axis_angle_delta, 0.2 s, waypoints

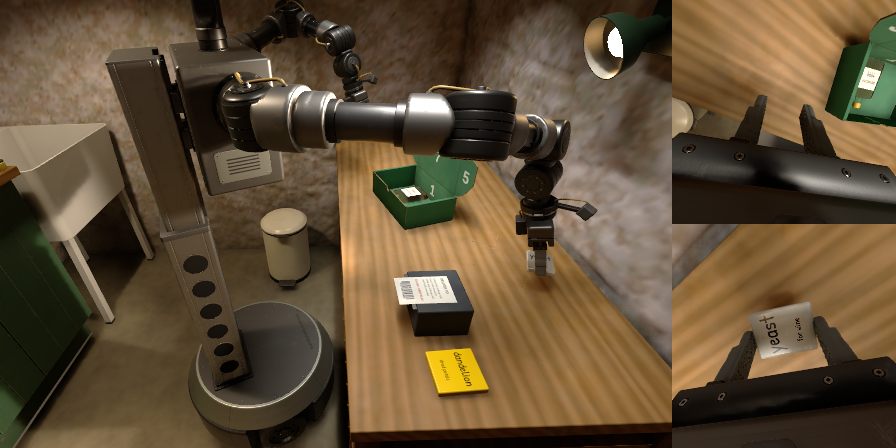R 615 -526 70, 19 -19 -96, -72 -69 0, 69. L 539 194 182, 24 -20 -95, -13 -98 17, 40. Base. Camera -48 -907 598, 32 76 -56, 91 -40 -2

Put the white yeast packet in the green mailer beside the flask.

right position: -2.5 6.3 1.3; rotation: 0.09 0.11 0.99 7.1; gripper: 6.7
left position: 0.0 0.1 -0.1
base: 0.0 0.0 0.0
